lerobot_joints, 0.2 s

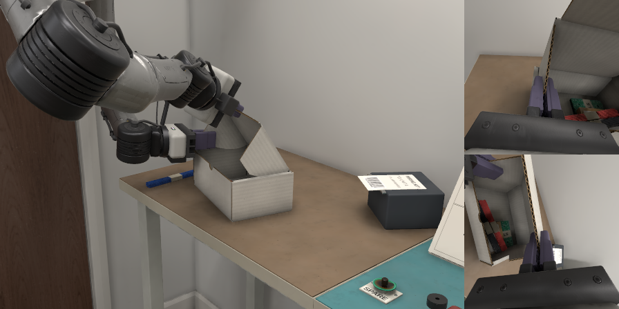R joints 49 45 -94 123 4 -25 -23, 385 -29 222, 39 80 -46, 46 26 85, 2. L joints -5 17 -62 99 -82 -91 98, 317 120 110, 87 49 -7, 49 -87 -1, 2. Torso joints 491. Base. Camera 497 -1054 480, -10 94 -32, 99 11 0
{"right_j1.pos": 49.4, "right_j2.pos": 45.3, "right_j3.pos": -94.0, "right_j4.pos": 123.2, "right_j5.pos": 4.0, "right_j6.pos": -24.8, "right_j7.pos": -22.7, "right_grip.pos": 2, "left_j1.pos": -5.3, "left_j2.pos": 17.0, "left_j3.pos": -62.1, "left_j4.pos": 98.7, "left_j5.pos": -82.3, "left_j6.pos": -91.3, "left_j7.pos": 98.3, "left_grip.pos": 2, "t1.pos": 491.1, "forward.pos": 0.0, "left.pos": 0.0, "turn_left.pos": 0.0}

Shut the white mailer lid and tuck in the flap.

{"right_j1.pos": 44.3, "right_j2.pos": 45.6, "right_j3.pos": -90.1, "right_j4.pos": 122.5, "right_j5.pos": -1.7, "right_j6.pos": -22.3, "right_j7.pos": -22.4, "right_grip.pos": 0, "left_j1.pos": -5.3, "left_j2.pos": 17.1, "left_j3.pos": -62.3, "left_j4.pos": 98.9, "left_j5.pos": -82.3, "left_j6.pos": -91.1, "left_j7.pos": 98.4, "left_grip.pos": 0, "t1.pos": 491.0, "forward.pos": 0.0, "left.pos": 0.0, "turn_left.pos": 0.0}
